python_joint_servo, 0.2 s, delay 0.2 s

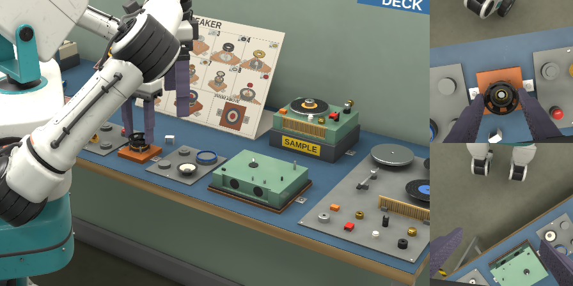R joints 134 2 -96 75 -46 98 -106, 369 50 1120, 0 0 -100, 0 100 0, 128. L joints -4 114 -5 124 106 -70 74, 330 393 875, 0 0 -100, -68 74 0, 57. Torso joints 286. Camera 135 -1271 1684, 21 87 -45, 97 -23 0
right.servo_j([2.340, 0.032, -1.667, 1.311, -0.809, 1.703, -1.848])
right.gripper.move(0.128)
left.servo_j([-0.068, 1.984, -0.080, 2.171, 1.844, -1.221, 1.290])
left.gripper.move(0.057)
torso.move(0.286)

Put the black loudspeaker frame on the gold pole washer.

left.servo_j([-0.073, 1.982, -0.081, 2.171, 1.840, -1.218, 1.291])
left.gripper.move(0.072)
